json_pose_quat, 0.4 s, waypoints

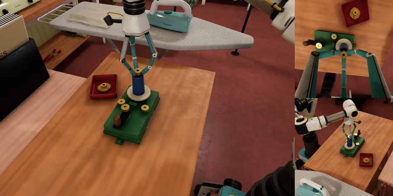R 567 -70 170, -1 0 -100, -29 -96 0, 21, tips 0 -18 198, 15 8 198, -14 8 199. Camera 286 424 598, 32 -64 -70, -90 -44 -1
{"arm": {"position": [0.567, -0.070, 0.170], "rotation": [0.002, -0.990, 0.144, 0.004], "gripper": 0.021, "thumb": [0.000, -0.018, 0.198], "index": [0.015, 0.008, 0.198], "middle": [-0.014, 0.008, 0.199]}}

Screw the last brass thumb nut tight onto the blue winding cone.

{"arm": {"position": [0.568, -0.069, 0.171], "rotation": [0.001, -0.789, 0.614, 0.003], "gripper": 0.007, "thumb": [0.000, -0.003, 0.193], "index": [-0.002, -0.004, 0.191], "middle": [0.002, -0.006, 0.192]}}
